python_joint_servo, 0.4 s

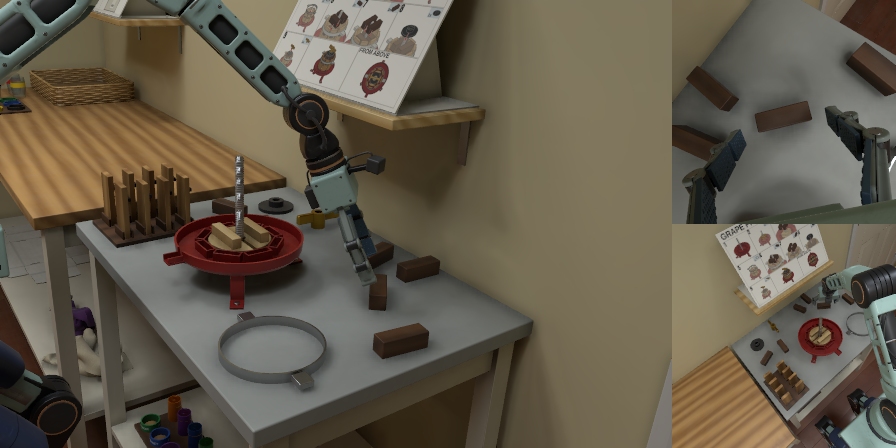R joints 18 45 -6 88 -5 23 19, 639 -281 71, 34 -25 -91, -59 -81 1, 108. Torso joints 294. Base. Camera 19 -1106 550, 51 77 -37, 84 -54 5
arm.servo_j([0.311, 0.786, -0.111, 1.544, -0.090, 0.397, 0.329])
arm.gripper.move(0.108)
torso.move(0.294)
base.move(0.000, 0.000, 0.000)

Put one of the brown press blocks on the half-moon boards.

arm.servo_j([0.322, 0.887, -0.107, 1.469, -0.084, 0.373, 0.328])
